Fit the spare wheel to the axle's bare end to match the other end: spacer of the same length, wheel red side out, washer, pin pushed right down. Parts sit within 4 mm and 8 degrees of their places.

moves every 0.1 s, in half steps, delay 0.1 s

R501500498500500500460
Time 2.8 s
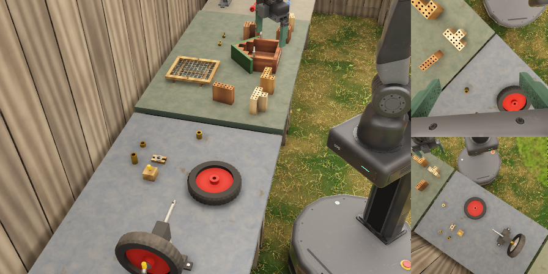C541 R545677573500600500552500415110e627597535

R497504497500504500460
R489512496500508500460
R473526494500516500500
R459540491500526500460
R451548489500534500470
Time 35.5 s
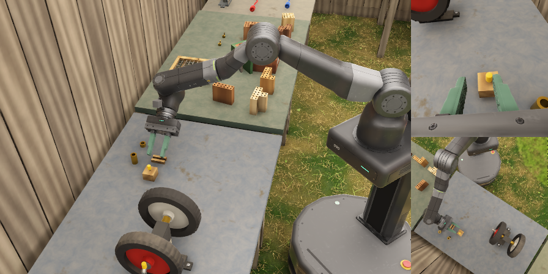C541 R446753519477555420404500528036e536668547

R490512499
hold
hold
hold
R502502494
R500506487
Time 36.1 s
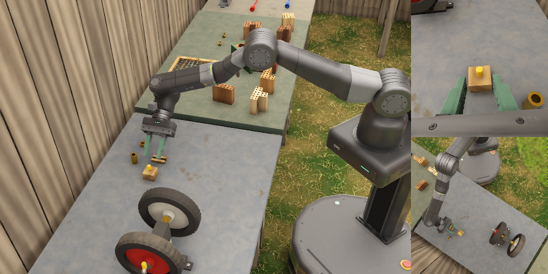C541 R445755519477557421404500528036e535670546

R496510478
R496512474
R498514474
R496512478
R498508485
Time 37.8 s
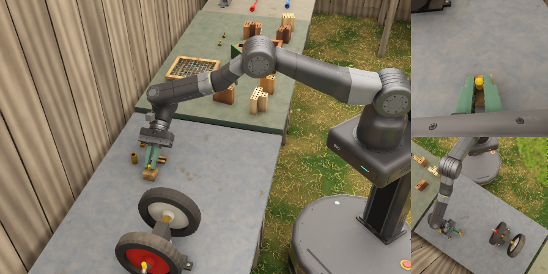C541 R443760511477558422404500528010e534674542

R503486499
R503472499
R504452499
R506434494
R513424479
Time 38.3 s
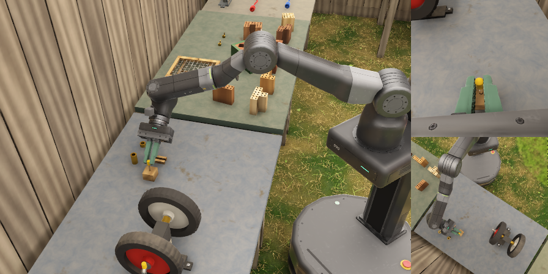C541 R443751511477558422404500528010e536667541

R522422463
R532428443
R541436429
R545446418503500499500
R546452414
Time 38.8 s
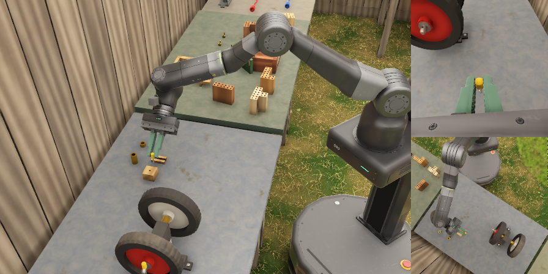C541 R452733495477558422404500528010e545648532

R546460412
R545466409502500501500
R544472405
R542476404
R535488408503500499500
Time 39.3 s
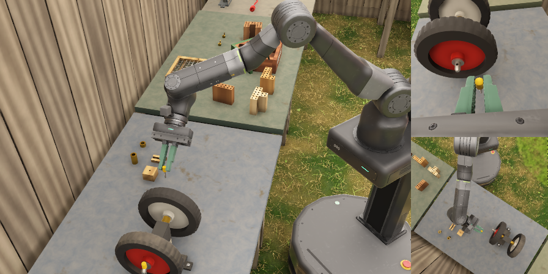C541 R463724469477559423404500528010e555635518

R527498414
R517504432
R509506457
R503504482
hold
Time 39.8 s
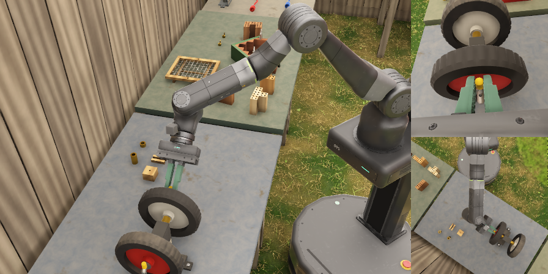C541 R467725453477560424404500528010e557635510

hold
R503498499
R503498499
hold
R504502501
R504508501
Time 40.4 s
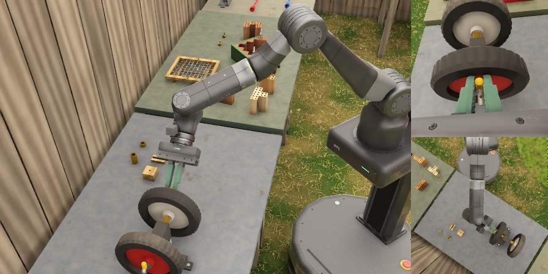C541 R467725453477560424404500528010e557635510

R504514499
R504518499
R504518499
R502520501
R502522501
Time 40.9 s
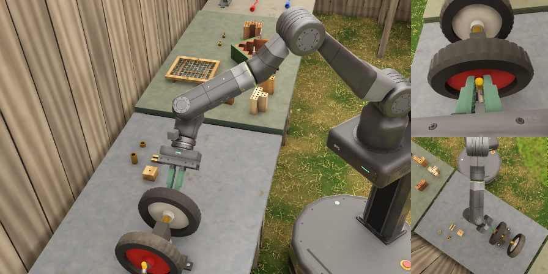C541 R468730453477560424404500528010e555637510

R502524501
R502522501
R503516499
R503510499
hold
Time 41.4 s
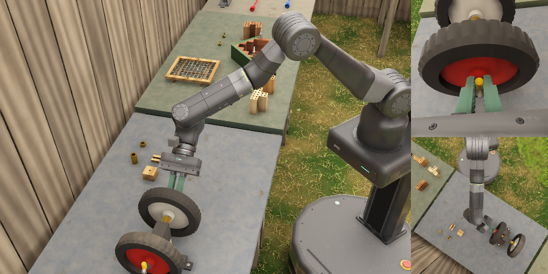C541 R467736453477560424404500528010e553640509

R502500501502500501500
hold
hold
R503498499500500500525
hold
hold
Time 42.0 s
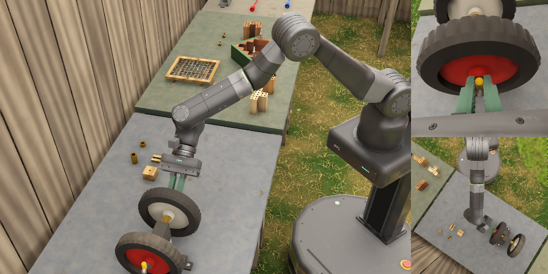C541 R467736453477561424404500528010e553640509

hold
hold
hold
hold
R505494506
R507488513
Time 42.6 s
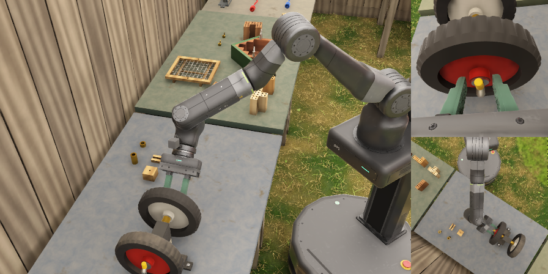C541 R468736454477561424404500528035e553640509

R509476524
R512464535
R514454544
R515452545
R514462536
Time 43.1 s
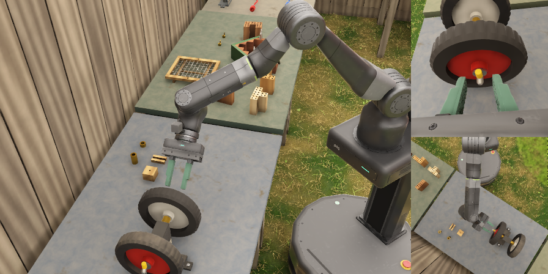C541 R470727463477561424404500528035e558632515

R509474524
R505486510
hold
hold
hold
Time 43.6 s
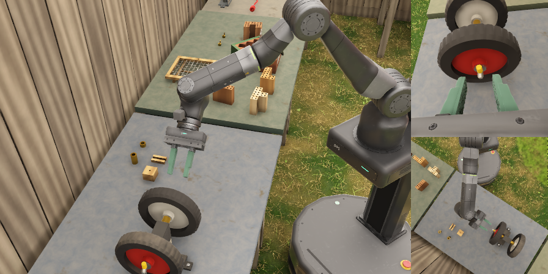C541 R471723467477561424404500528035e560630517

hold
hold
hold
hold
hold
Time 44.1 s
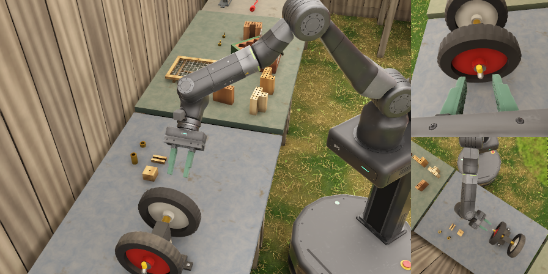C541 R471723467477561424404500528035e560630517

hold
hold
hold
hold
hold
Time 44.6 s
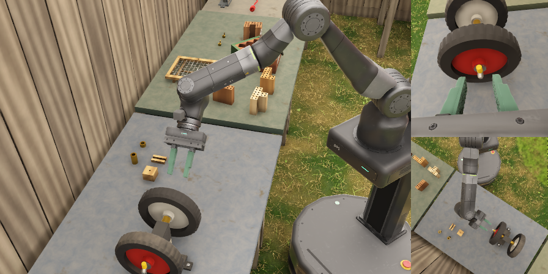C541 R471723467477561424404500528035e560630517

done
